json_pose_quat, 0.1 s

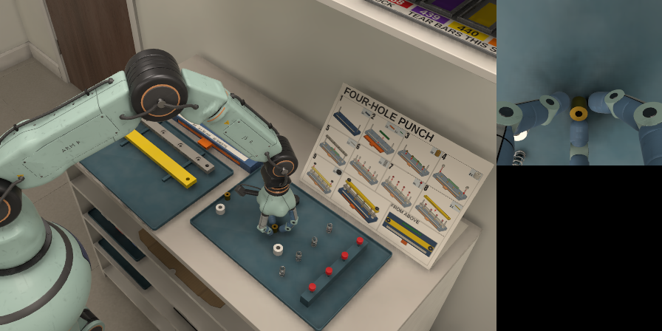R 504 -280 24, 0 -1 -100, 100 2 0, 21, tips 0 -19 147, 16 9 146, -16 9 147. Base. Camera -131 -816 1125, 49 48 -73, 70 -71 0
{"arm": {"position": [0.504, -0.280, 0.024], "rotation": [0.001, 0.701, 0.714, -0.004], "gripper": 0.021, "thumb": [0.000, -0.019, 0.147], "index": [0.016, 0.009, 0.146], "middle": [-0.016, 0.009, 0.147]}, "base": [0.000, 0.000, 0.000]}

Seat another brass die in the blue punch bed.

{"arm": {"position": [0.503, -0.279, 0.024], "gripper": 0.012, "thumb": [0.000, -0.014, 0.147], "index": [0.012, 0.007, 0.147], "middle": [-0.011, 0.006, 0.147]}}
